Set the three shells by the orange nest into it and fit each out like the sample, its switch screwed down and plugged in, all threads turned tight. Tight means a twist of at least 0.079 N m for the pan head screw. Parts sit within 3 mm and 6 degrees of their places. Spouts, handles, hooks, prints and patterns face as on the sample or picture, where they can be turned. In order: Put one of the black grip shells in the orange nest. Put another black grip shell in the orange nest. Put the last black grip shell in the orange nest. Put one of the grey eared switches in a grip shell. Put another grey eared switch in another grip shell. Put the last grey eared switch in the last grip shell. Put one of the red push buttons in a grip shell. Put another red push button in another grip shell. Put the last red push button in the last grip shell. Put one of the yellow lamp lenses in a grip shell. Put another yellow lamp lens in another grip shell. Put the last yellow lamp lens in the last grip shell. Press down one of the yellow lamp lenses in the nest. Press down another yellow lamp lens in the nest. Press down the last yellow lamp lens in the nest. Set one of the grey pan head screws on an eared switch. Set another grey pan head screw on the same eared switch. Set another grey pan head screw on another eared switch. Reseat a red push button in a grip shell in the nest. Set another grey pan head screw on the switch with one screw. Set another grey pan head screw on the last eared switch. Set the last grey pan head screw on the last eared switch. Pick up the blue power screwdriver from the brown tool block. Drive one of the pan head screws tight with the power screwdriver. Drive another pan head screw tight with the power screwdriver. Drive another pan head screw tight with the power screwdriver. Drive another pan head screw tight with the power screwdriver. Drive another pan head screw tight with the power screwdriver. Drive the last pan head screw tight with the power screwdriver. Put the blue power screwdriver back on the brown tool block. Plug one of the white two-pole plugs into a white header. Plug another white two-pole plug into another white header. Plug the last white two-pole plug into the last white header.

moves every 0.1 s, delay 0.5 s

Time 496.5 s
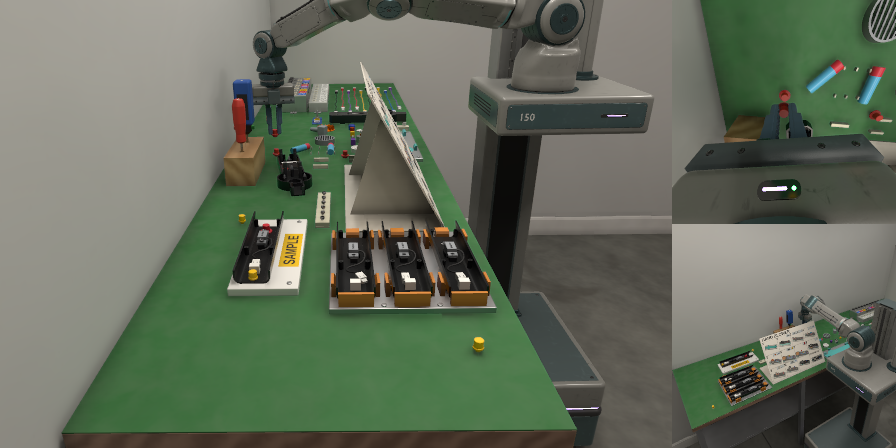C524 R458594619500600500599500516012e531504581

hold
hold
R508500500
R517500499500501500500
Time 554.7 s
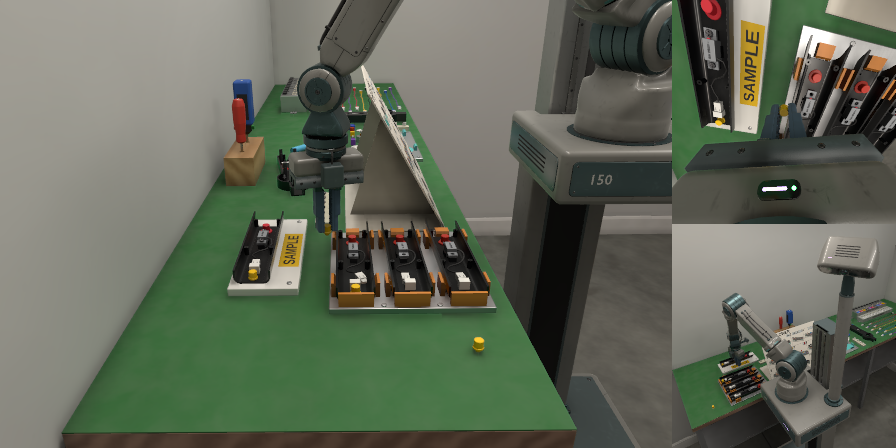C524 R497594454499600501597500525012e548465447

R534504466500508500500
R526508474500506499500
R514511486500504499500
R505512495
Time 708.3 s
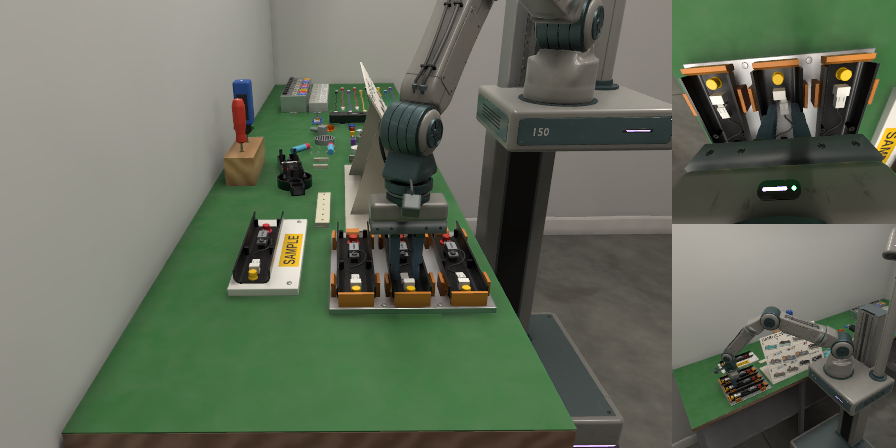C524 R525605435500600501400500500020e565485484

R500500501
R501499501500501500500
R502499501
R503499501500501500500
R502499501
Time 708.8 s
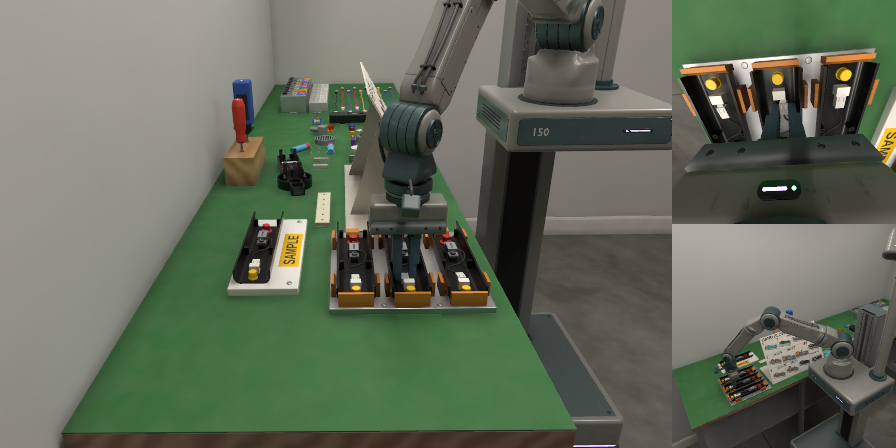C524 R525605435500600501400500500011e565486484

R501499500
hold
hold
R501500500
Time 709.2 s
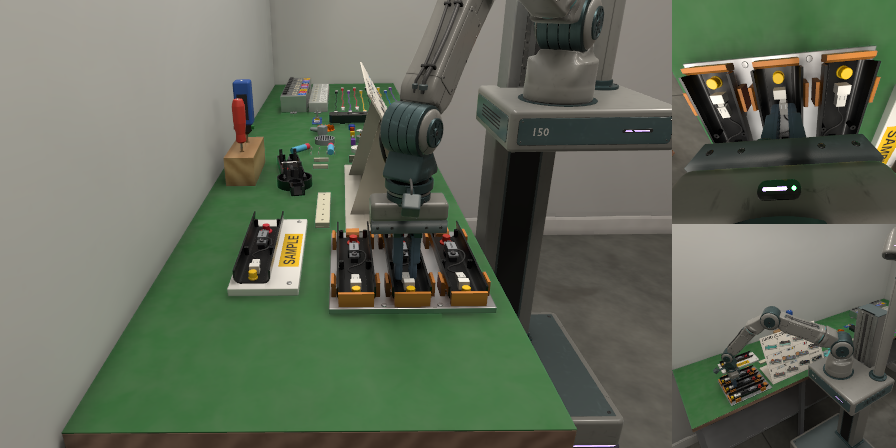C524 R526605435500600501400500501011e565485484

R501500499501500500500
R501500496
R501500494
R501500493
R500500492
R500500491
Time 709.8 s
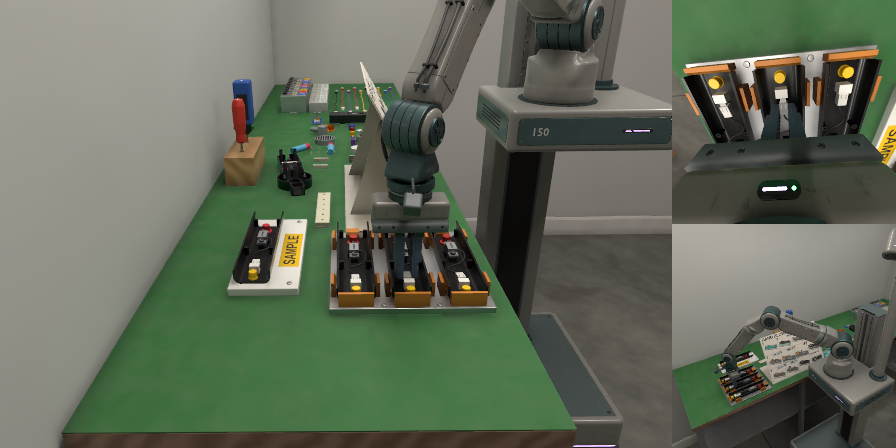C524 R526604436500600501400500502011e565485484

R501500491
hold
hold
R500501494
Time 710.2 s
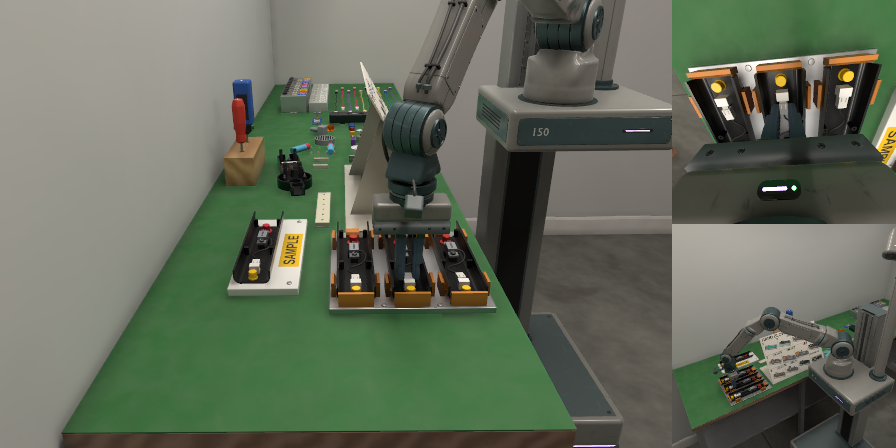C524 R526604434500600502400500502011e566486483

R501501497
R501501499
R501501501
R501501502
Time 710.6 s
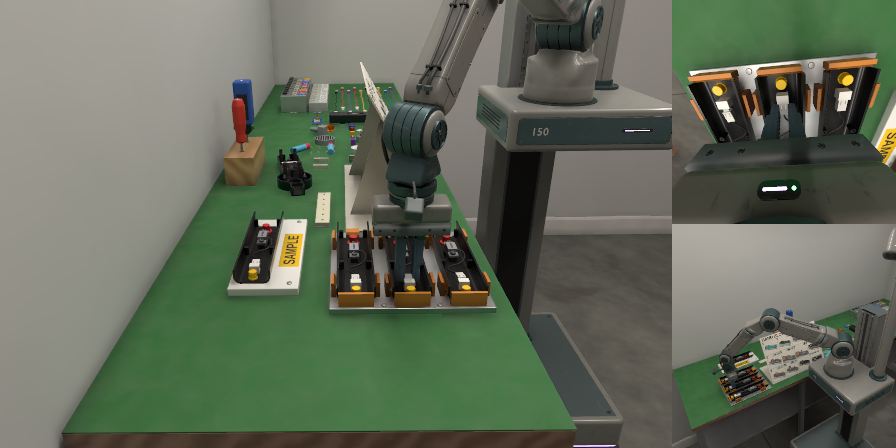C524 R526604433500600503400500502011e566487482

hold
R500501502
hold
R500501501500500500510
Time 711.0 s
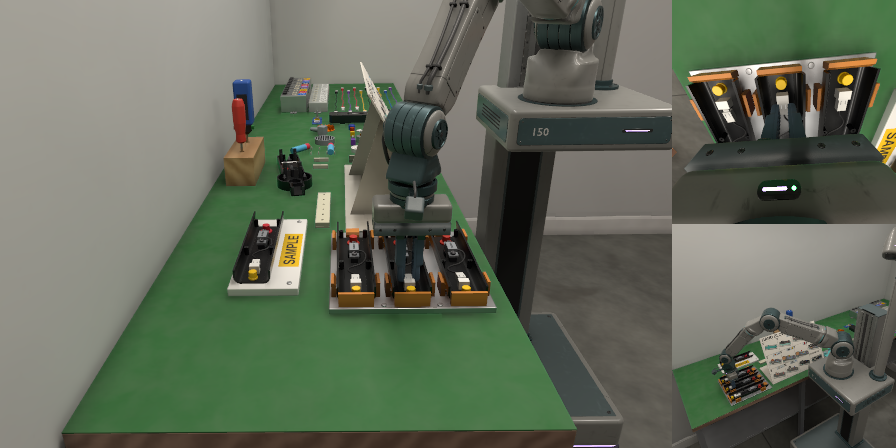C524 R526604433500600502400500502011e566486483

R500501500500500500506
hold
hold
R500499500
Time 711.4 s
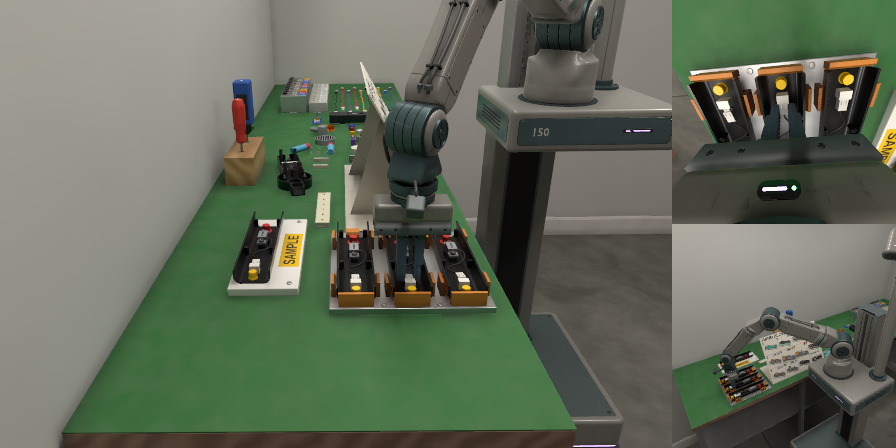C524 R527604433500600501400500502011e566486483

R500497500
R500494500
R500489500
R501484500
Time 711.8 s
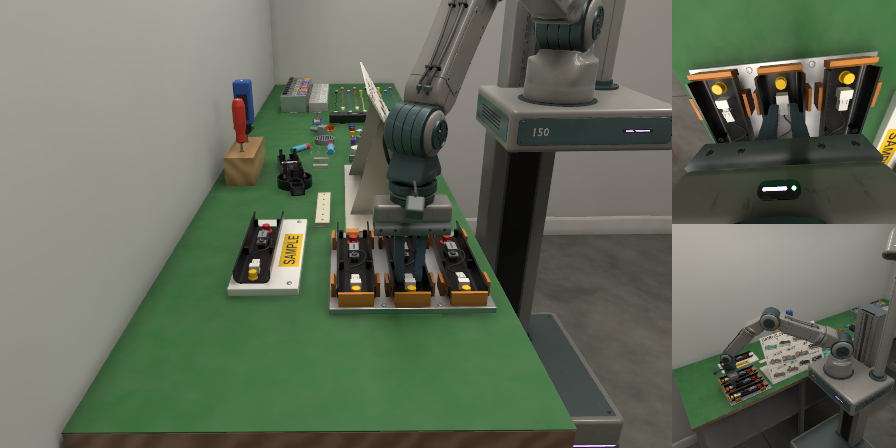C524 R527605434500600501400500502017e566486483

R509483501500499500500
R520485502500498500503
R534492502500496500500
R542499503499496500500
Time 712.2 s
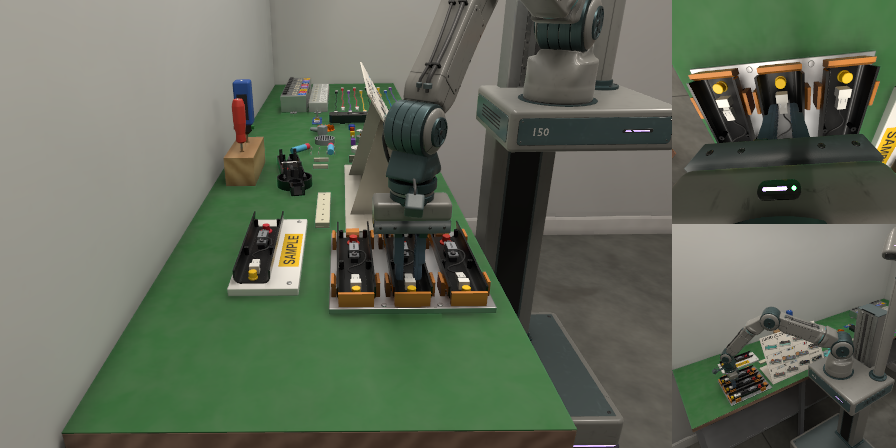C524 R526604434500600501400500502017e566485484

R540505503499496500500
R530506503500497500500
R516505502
hold
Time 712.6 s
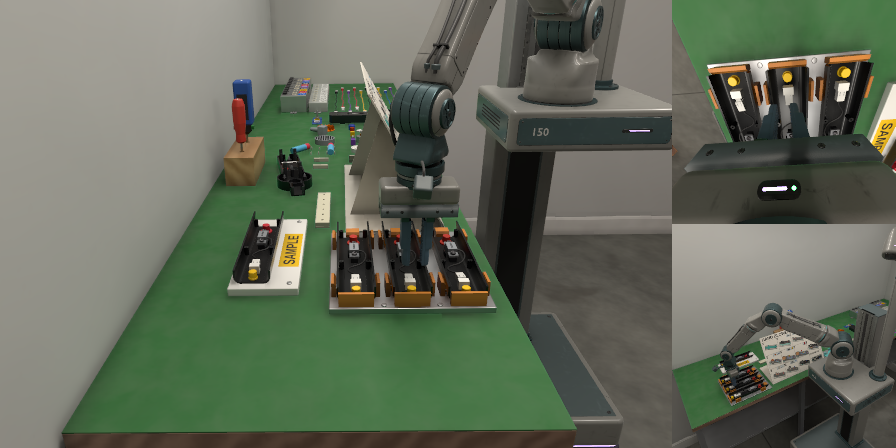C524 R530597434500600501400500500020e569479485

hold
R499500500
hold
hold
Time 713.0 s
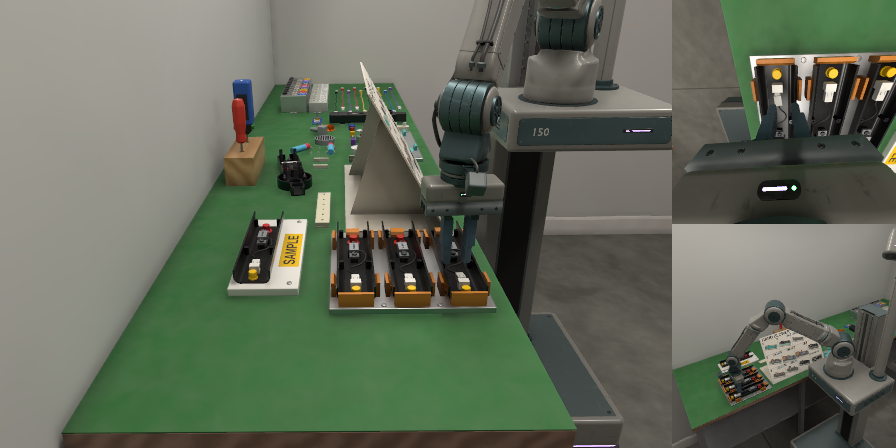C524 R546598435500600500400500495020e576473483

R499504499
R499509498499499499500
R499512499
R500511500500499500500
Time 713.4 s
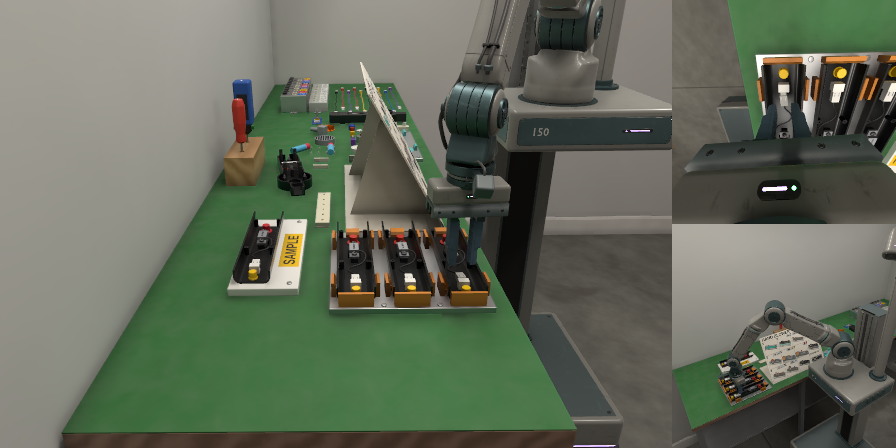C524 R547599435500600500400500494020e577473483

R500509500
R501508499
hold
R500501500
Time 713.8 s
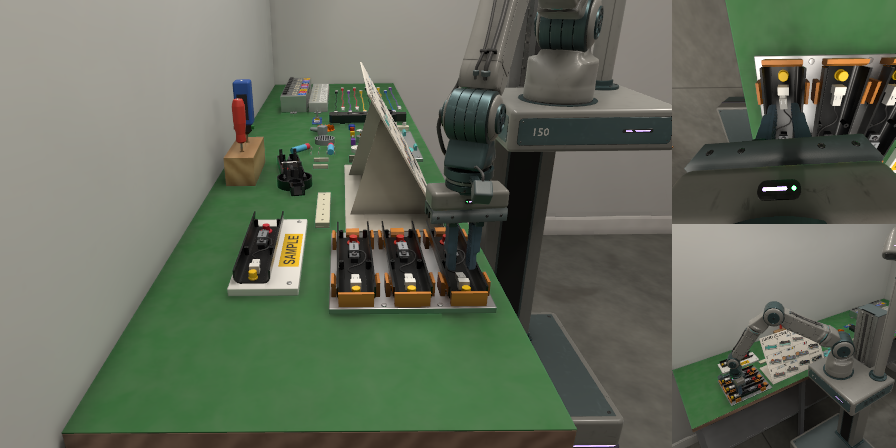C524 R547601435501600500400501494020e576474483

R500500500500500500480
hold
hold
hold
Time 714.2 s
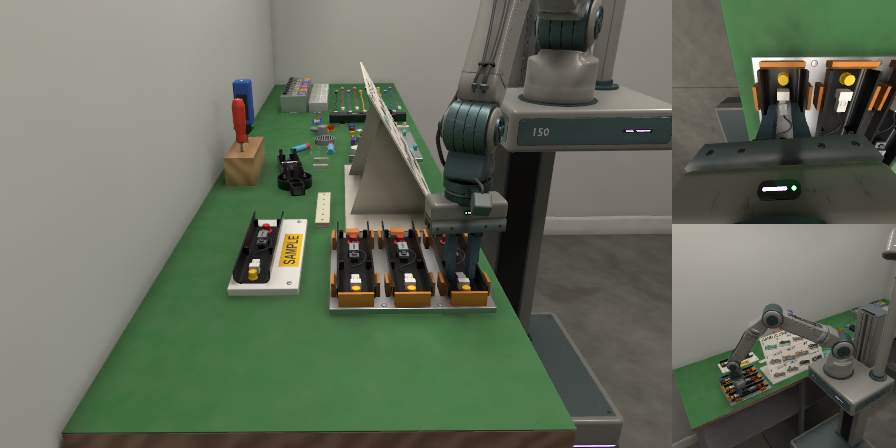C524 R547605435500600500400500493020e575477481

hold
R500499501501502500500
R500499502503505500500
R500499502504507500500
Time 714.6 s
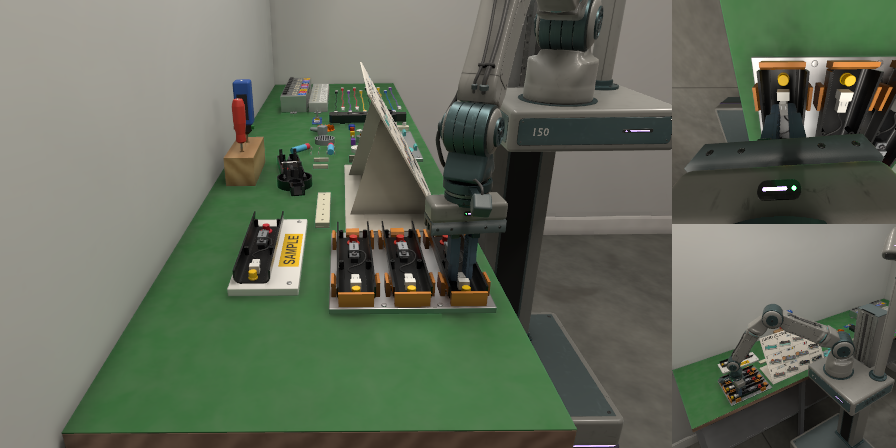C524 R547605435500600500400500493011e575478481

R500499502505506501500
R500499501503504501500
hold
hold
R499500501
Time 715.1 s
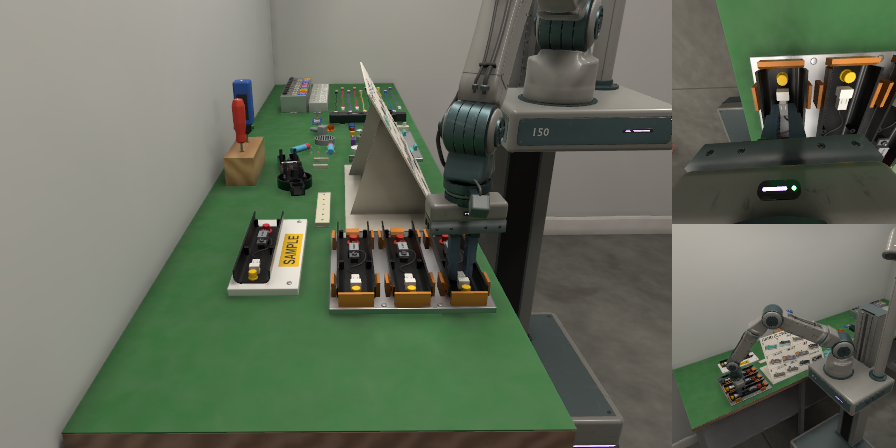C524 R547605435501600503400501498011e575478481

hold
R500500500
hold
hold
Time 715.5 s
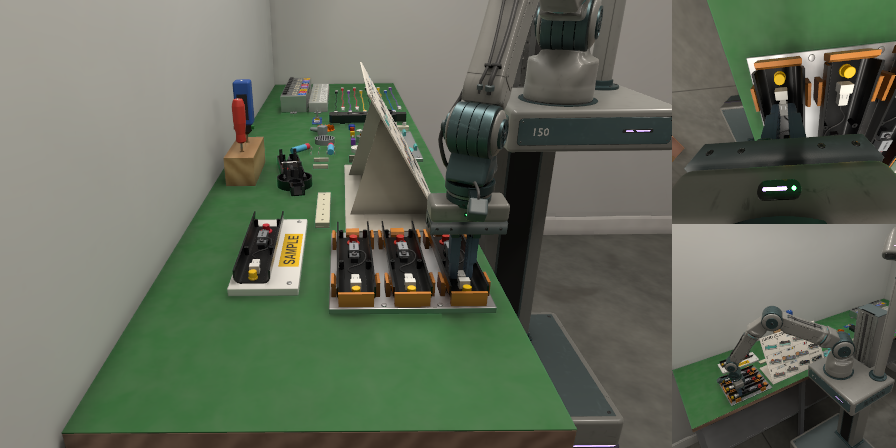C524 R547604435500600506400500503011e578479479

R502500499501499499500
R502500497
R501501495
R501500494
R500500493
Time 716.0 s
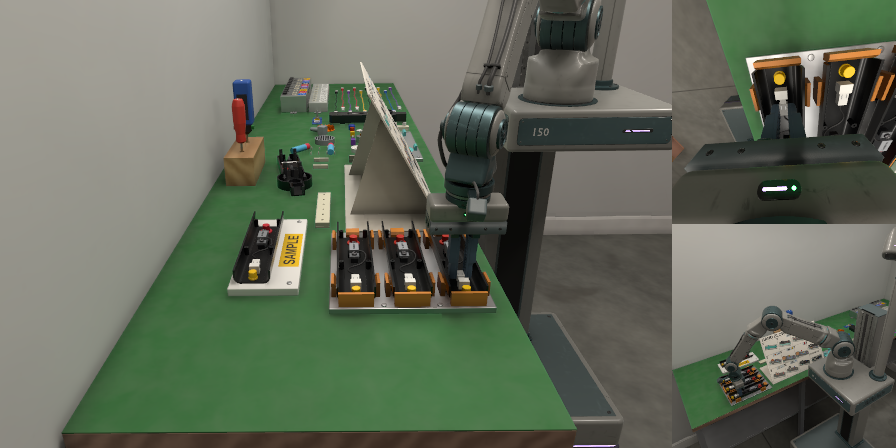C524 R547605435500600506400500503011e577479479

R500500491
R500500491
R501500492
hold
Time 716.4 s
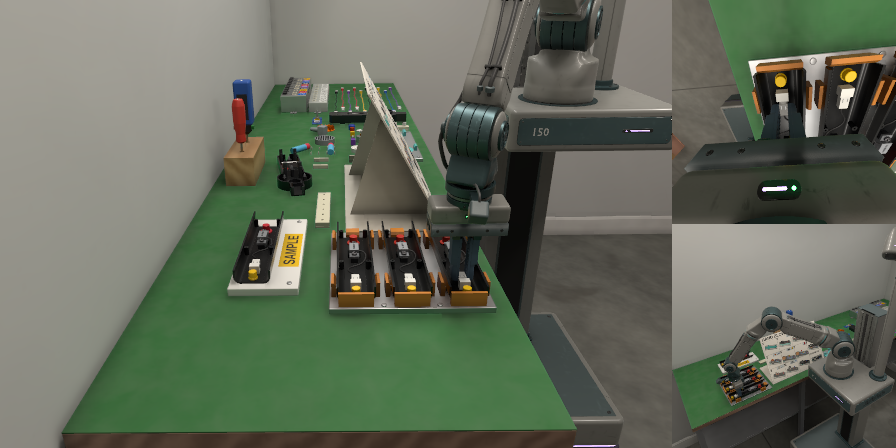C524 R547605434501600507400501502011e577480478

R500501494498499501500
R500501496
R501501499
R501501501
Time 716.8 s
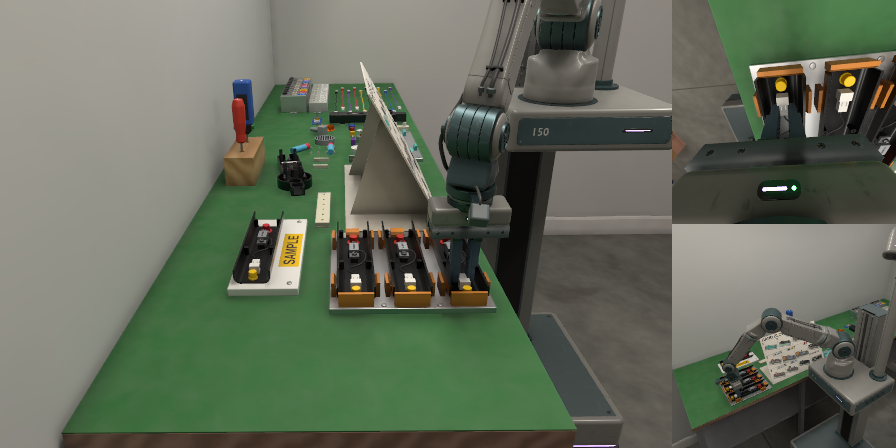C524 R547605433501600508400501502011e578481478

R501501502
hold
R501501502
R500501502
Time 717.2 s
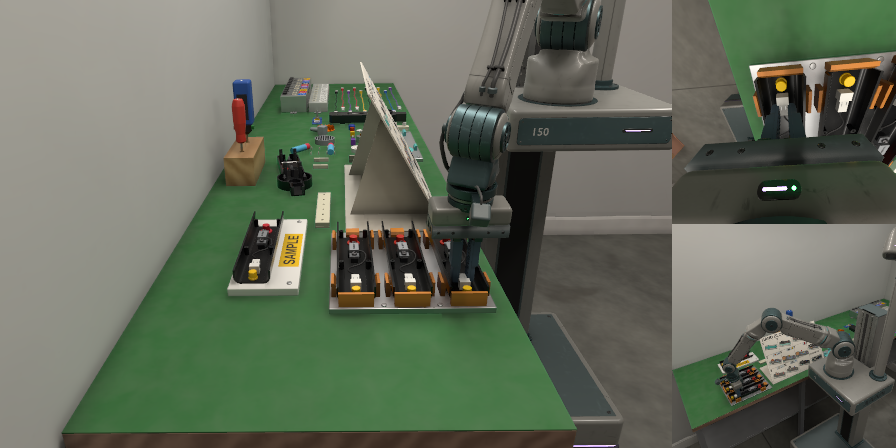C524 R547605433500600508400500501011e578481478

hold
hold
R501501501501500500510
R501501501501500500506
hold
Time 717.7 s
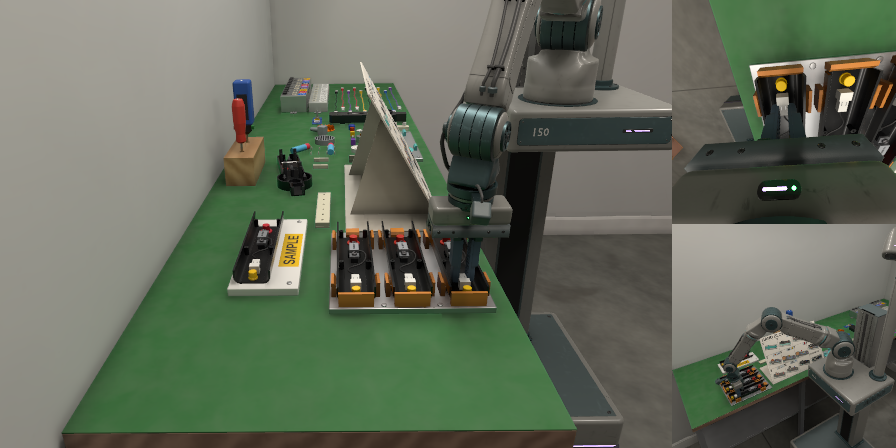C524 R547605433500600506400500501011e578480478

hold
R499498500
R499492499
R500484499
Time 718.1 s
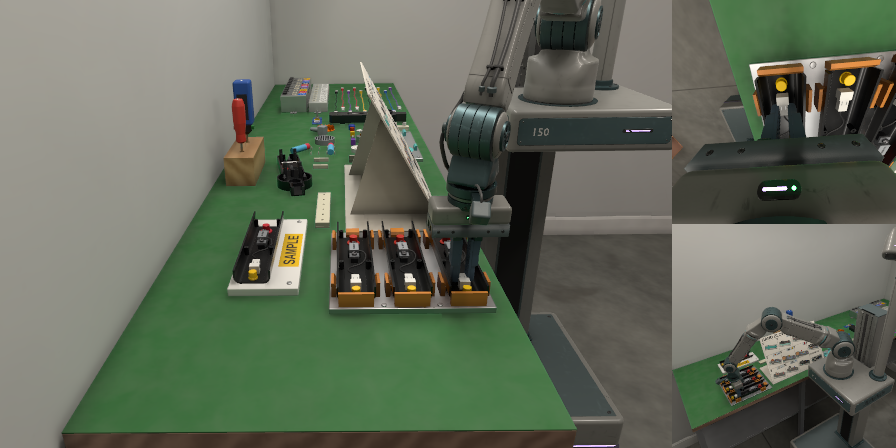C524 R547605433500600507400500501012e578480478

R500472500
R500464501
R500463500
R501468500500500499540
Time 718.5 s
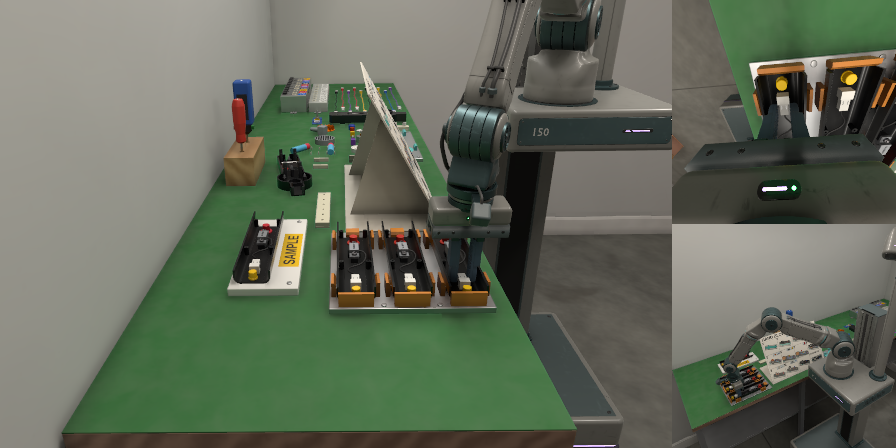C524 R547605434500600507400500501017e578480478

R501475500500500499540
R500480500500500500535
R500480500
R500479499
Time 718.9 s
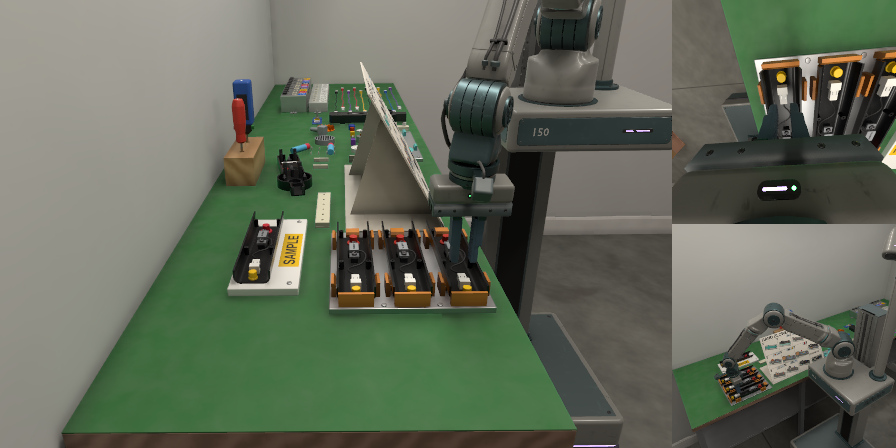C524 R547594433500600507400500501017e580473481

R500486500
hold
hold
hold
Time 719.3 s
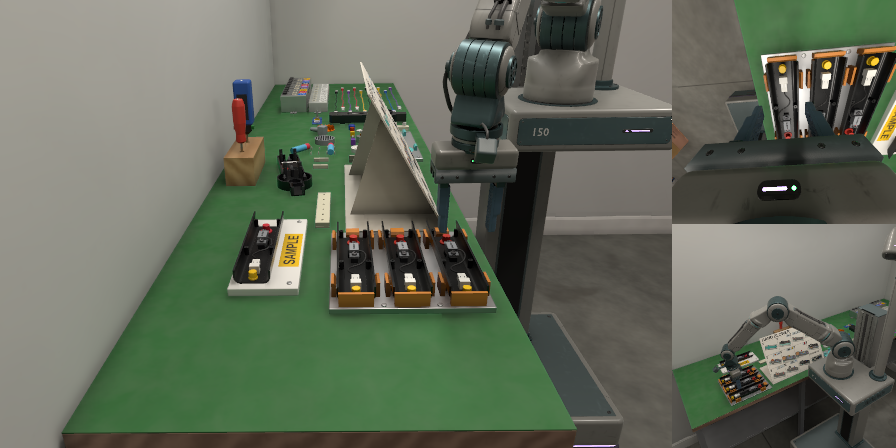C524 R547583434501600507400501501059e582466485

hold
hold
hold
R500500501
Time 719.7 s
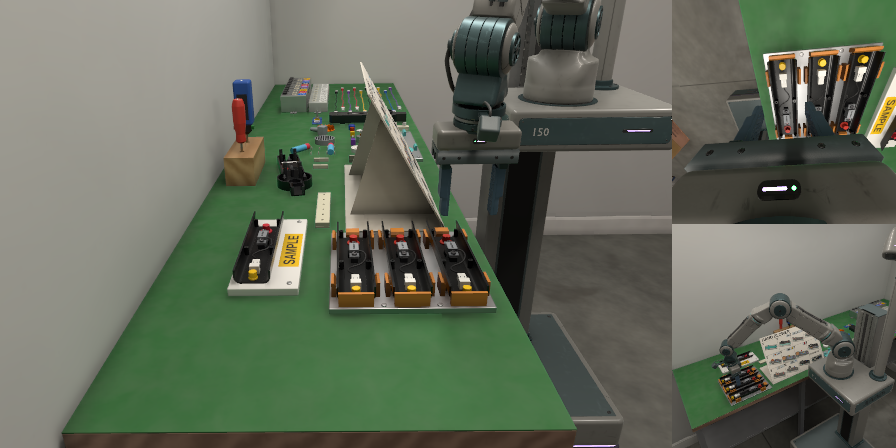C524 R547577433500600507400500501059e583463487

hold
hold
hold
hold
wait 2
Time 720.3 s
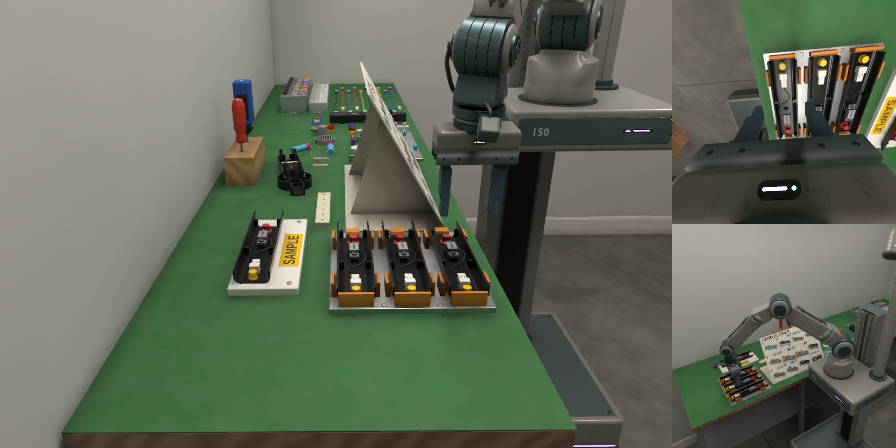C524 R547577434500600507400500501059e583463487

hold
hold
hold
hold
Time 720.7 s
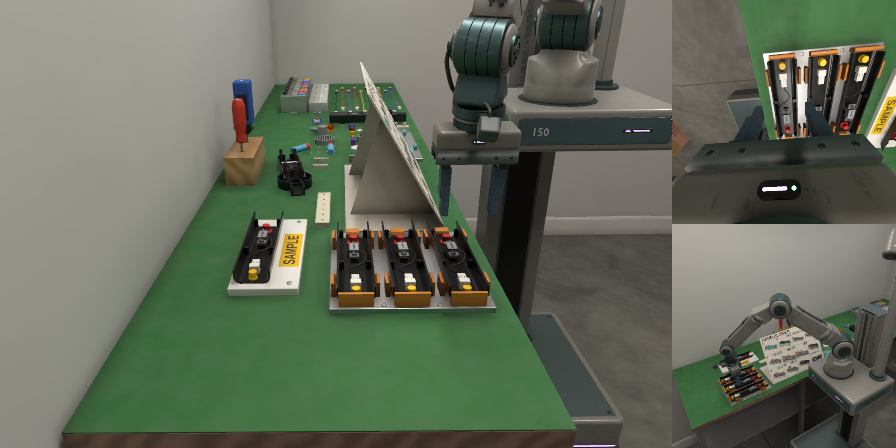C524 R547577434500600507400500501059e583463487

hold
hold
hold
hold
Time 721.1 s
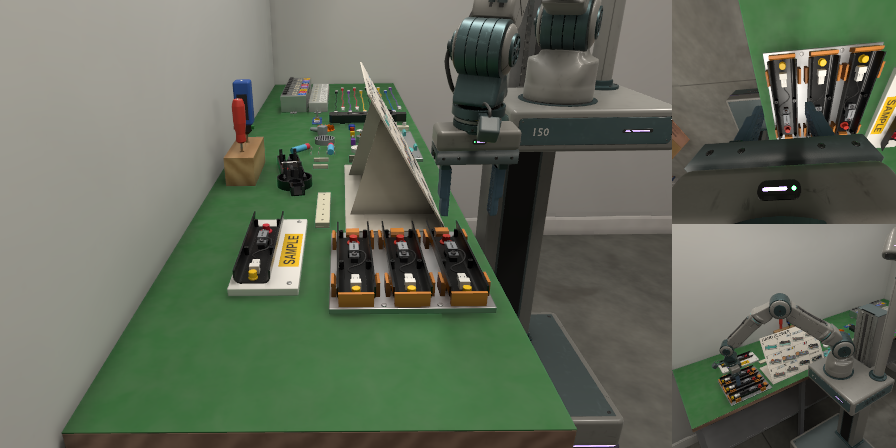C524 R547577434500600507400500501059e583463487

done
